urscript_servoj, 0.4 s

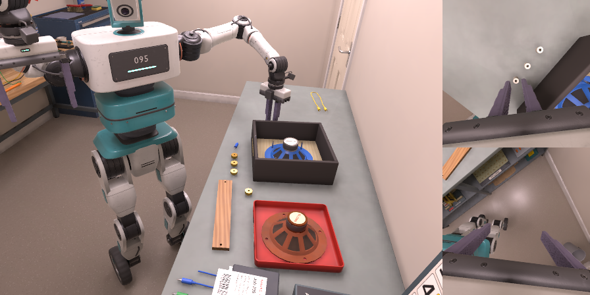R joints -1 120 36 116 -47 103 -139, 298 -325 361, 0 0 -100, 0 -100 0, 128. L joints 71 106 -86 116 -92 74 -73, 276 512 56, 0 0 -100, 99 11 0, 28. Torso joints 400. Base. Camera 1121 -373 717, -67 49 -55, 58 82 2
servoj([-0.0259, 2.0879, 0.6341, 2.0199, -0.8260, 1.8028, -2.4200]) # right
rq_move(0) # right
servoj([1.2318, 1.8512, -1.5060, 2.0254, -1.6021, 1.2938, -1.2755]) # left
rq_move(200) # left
set_torso([0.400])
set_base([0.000, 0.000, 0.0000])

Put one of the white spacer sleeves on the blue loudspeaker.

servoj([1.2166, 1.8419, -1.5254, 2.0185, -1.6160, 1.2607, -1.2707]) # left
set_base([0.000, 0.000, 0.0003])
